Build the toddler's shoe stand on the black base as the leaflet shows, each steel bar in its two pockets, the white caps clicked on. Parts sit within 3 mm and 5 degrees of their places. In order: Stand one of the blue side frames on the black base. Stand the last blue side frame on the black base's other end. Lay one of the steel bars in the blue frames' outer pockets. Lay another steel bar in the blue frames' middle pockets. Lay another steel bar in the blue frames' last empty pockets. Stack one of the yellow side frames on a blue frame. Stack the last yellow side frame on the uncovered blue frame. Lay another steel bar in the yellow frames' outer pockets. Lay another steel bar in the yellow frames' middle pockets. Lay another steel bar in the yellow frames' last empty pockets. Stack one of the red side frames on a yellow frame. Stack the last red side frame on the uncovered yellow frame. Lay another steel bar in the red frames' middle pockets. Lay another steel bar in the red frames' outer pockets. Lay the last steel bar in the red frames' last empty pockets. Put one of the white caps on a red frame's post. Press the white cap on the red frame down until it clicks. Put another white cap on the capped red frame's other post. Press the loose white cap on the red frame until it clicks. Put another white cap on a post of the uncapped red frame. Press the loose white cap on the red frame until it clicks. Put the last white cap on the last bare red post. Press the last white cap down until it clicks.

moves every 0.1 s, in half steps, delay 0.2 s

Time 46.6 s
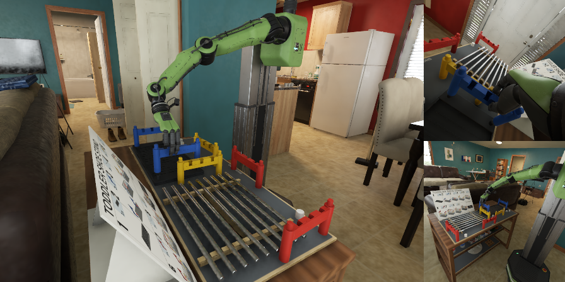C520 R462576439501600494551494414012t515538625i522565626m502565630r490540566e489489502

R501500502
hold
R500502500
R500502500
R500504500
R500504500e500506500
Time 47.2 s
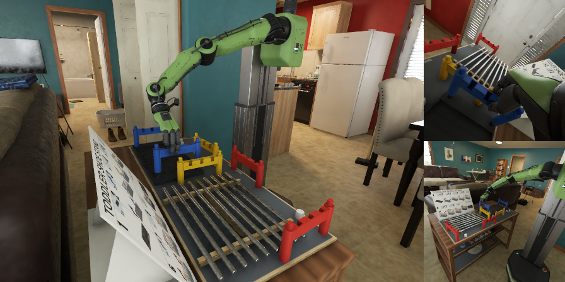C520 R462576439502600494551494414012t515538625i522565626m502565630r490540566e489490502

R500506500e500510500
R500508500e500510500
R500508500e500508500
R501508502e500510500
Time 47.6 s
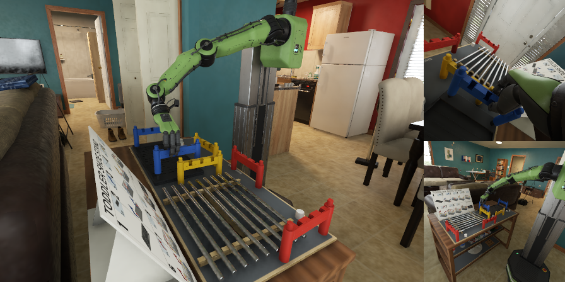C520 R462577439502600494551494414012t515538625i522565626m502565630r490540566e489491502

R501508502e500510500
R500510500e500510500
R502510499e500512500
R502510499e500512500
